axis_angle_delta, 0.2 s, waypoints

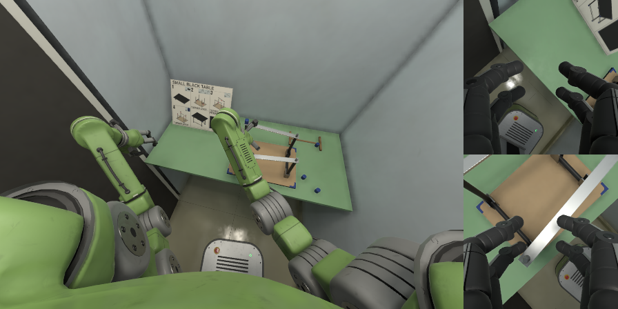R 548 -21 259, 34 -38 -86, -75 -66 -1, 40, tips 19 -28 147, 18 28 147, -18 28 147, -18 -28 147. L 466 428 300, 50 5 -87, 59 -75 30, 42, tips 19 29 147, 18 -29 147, -18 -28 147, -18 29 147. Base. Camera 106 11 832, 56 7 -83, 12 -99 0

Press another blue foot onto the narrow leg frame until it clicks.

right position: -0.2 -0.5 -0.1; rotation: 0.38 -0.33 -0.86 3.8; gripper: 3.9; thumb: 0.0 0.0 0.0; index: 0.0 0.0 0.0; middle: 0.0 0.0 0.0; ring: 0.0 0.0 0.0
left position: -0.2 0.0 0.1; gripper: 4.2; thumb: 0.0 0.0 0.0; index: 0.0 -0.1 0.0; middle: 0.0 0.0 0.0; ring: 0.0 0.0 0.0
base: 0.0 0.0 0.0
